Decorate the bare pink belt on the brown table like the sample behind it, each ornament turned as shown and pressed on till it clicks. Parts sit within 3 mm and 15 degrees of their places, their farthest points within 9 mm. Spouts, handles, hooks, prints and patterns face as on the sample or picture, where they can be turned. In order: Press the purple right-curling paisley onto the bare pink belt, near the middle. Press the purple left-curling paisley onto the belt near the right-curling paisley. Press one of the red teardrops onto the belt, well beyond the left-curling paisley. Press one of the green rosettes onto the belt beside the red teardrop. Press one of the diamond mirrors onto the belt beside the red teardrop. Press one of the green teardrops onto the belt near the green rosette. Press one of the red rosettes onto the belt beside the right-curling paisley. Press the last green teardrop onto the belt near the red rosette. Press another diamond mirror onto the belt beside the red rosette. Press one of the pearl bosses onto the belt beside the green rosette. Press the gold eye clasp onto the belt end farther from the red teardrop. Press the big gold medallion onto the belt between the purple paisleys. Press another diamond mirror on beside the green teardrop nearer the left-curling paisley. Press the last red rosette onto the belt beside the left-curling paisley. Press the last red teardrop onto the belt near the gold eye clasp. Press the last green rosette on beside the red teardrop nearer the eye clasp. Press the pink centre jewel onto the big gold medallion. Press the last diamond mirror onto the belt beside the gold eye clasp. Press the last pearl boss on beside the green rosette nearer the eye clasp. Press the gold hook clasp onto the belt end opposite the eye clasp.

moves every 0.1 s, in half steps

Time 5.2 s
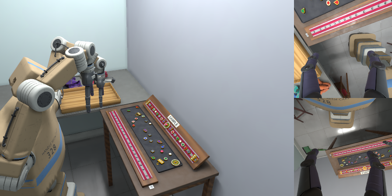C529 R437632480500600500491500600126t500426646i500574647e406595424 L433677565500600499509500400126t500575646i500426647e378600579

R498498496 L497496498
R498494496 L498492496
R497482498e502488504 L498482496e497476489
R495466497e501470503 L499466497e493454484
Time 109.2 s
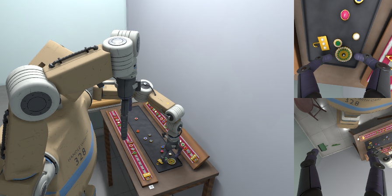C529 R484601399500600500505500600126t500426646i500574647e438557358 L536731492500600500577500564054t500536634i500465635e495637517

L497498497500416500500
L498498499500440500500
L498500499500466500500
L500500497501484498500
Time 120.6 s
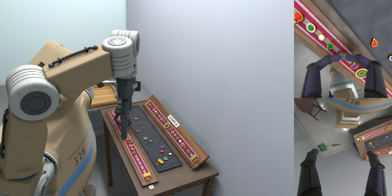C529 R484601399500600500505500600126t500426646i500574647e438557358 L463726563501600500594499465011t500515630i500487631e416631570

L482504503
L494502500i500510494
L498500499
hold
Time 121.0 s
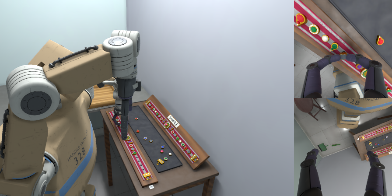C529 R484601399500600500505500600126t500426646i500574647e438557358 L461727564500600500592500461011t500515630i500487631e415630569

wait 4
L500496497
hold
hold
hold
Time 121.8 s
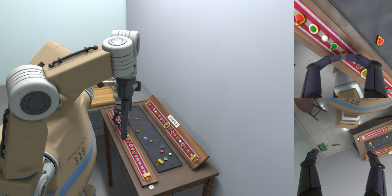C529 R484601399500600500505500600126t500426646i500574647e438557358 L461727564500600500592500461011t500515630i500487631e415630569

L500502500
L500508500
L500510500
L498510499
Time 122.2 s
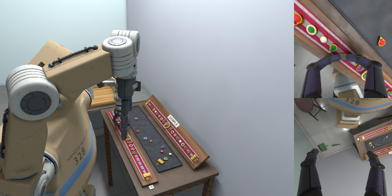C529 R484601399500600500505500600126t500426646i500574647e438557358 L461729564500600500592500462011t500515630i500487631e416630570

L498508499
L497508497
L497512497
L497518497
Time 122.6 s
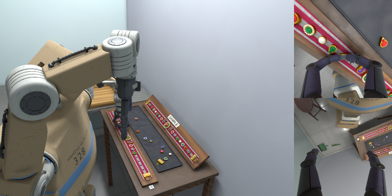C529 R484601399500600500505500600126t500426646i500574647e438557358 L461731564501600500592500461012t500515629i500486630e417630570

L497516497t500492496i500514493
Lt500488494i500520490
Lt500484492i500526486
L496512499i500526485
L496510499t500488494i500521490
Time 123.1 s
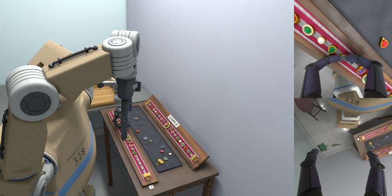C529 R484601399500600500505500600126t500426646i500574647e439557359 L462731564501600500592499461013t500514628i500485628e418630570

L497504497t500496498i500508497
L498494499t500501500i500499500
L498488499t500503500i500497500
L500482500t500506500i500495500
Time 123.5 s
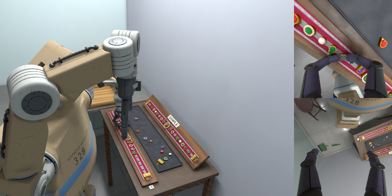C529 R485601400500600500505500600126t500426646i500574647e439557359 L462731564500600500592500461014t500515628i500485629e417630570

L505476504500498500500t500507501i500493501
L514476517500496500500
L531482544500490500500t500503501i500496501
L547486571500484500500t500502501i500498501
